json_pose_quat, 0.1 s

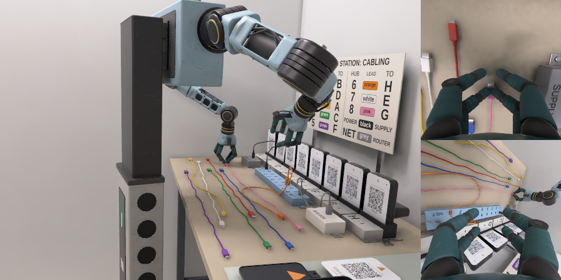R 333 -118 216, -1 71 -71, 1 71 71, 39, tips 19 -27 131, 19 28 131, -19 28 131, -19 -28 131. L 372 367 23, 3 17 -98, 98 -19 -1, 15, tips 18 16 131, 19 -15 131, -19 -8 128, -19 8 128. Base. Camera -344 -1075 407, 40 90 -18, 92 -40 3
{"right": {"position": [0.333, -0.118, 0.216], "rotation": [0.006, -0.003, -0.923, -0.384], "gripper": 0.039, "thumb": [0.019, -0.027, 0.131], "index": [0.019, 0.028, 0.131], "middle": [-0.019, 0.028, 0.131], "ring": [-0.019, -0.028, 0.131]}, "left": {"position": [0.372, 0.367, 0.023], "rotation": [0.058, -0.770, -0.632, -0.066], "gripper": 0.015, "thumb": [0.018, 0.016, 0.131], "index": [0.019, -0.015, 0.131], "middle": [-0.019, -0.008, 0.128], "ring": [-0.019, 0.008, 0.128]}, "base": [0.000, 0.000, 0.000]}

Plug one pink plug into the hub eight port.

{"right": {"gripper": 0.044, "thumb": [0.019, -0.030, 0.131], "index": [0.019, 0.031, 0.131], "middle": [-0.019, 0.031, 0.131], "ring": [-0.019, -0.031, 0.131]}, "left": {"position": [0.371, 0.366, 0.034], "index": [0.019, -0.016, 0.131], "middle": [-0.019, 0.007, 0.120], "ring": [-0.019, -0.007, 0.120]}}
